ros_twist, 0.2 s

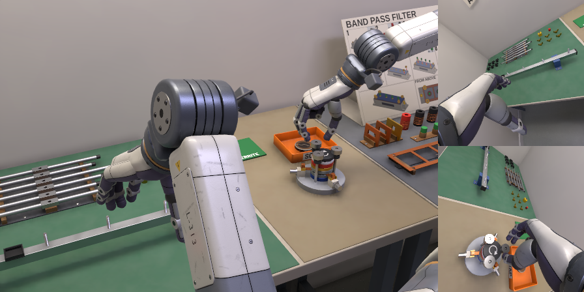R 534 -98 111, 0 0 -100, 77 64 0, 29, tips 15 25 124, 24 69 125, 7 69 125, -10 40 66, -21 39 59. L 438 446 241, 0 0 -100, -100 0 0, 96, tips 15 12 123, 21 -106 124, 4 -106 125, -13 -107 122, -28 -104 102. Base. Camera -7 771 665, 61 -62 -50, -72 -70 -1

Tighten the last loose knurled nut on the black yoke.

right_twist: {linear: {x: 0.000, y: 0.000, z: -0.035}, angular: {x: 0.00, y: 0.00, z: 0.00}}
right_gripper: {position: 0.029}
right_thumb: {thumb_x: 0.000, thumb_y: 0.000, thumb_z: 0.000}
right_index: {index_x: 0.000, index_y: 0.000, index_z: 0.000}
right_middle: {middle_x: 0.000, middle_y: 0.000, middle_z: 0.000}
right_ring: {ring_x: 0.000, ring_y: 0.000, ring_z: 0.000}
right_little: {little_x: 0.000, little_y: 0.000, little_z: 0.000}
left_twist: {linear: {x: 0.000, y: 0.000, z: 0.000}, angular: {x: 0.00, y: 0.00, z: 0.00}}
left_gripper: {position: 0.096}
left_thumb: {thumb_x: 0.000, thumb_y: 0.000, thumb_z: 0.000}
left_index: {index_x: 0.000, index_y: 0.000, index_z: 0.000}
left_middle: {middle_x: 0.000, middle_y: 0.000, middle_z: 0.000}
left_ring: {ring_x: 0.000, ring_y: 0.000, ring_z: 0.000}
left_little: {little_x: 0.000, little_y: 0.000, little_z: 0.000}
cmd_vel: {linear: {x: 0.000, y: 0.000}, angular: {z: 0.00}}
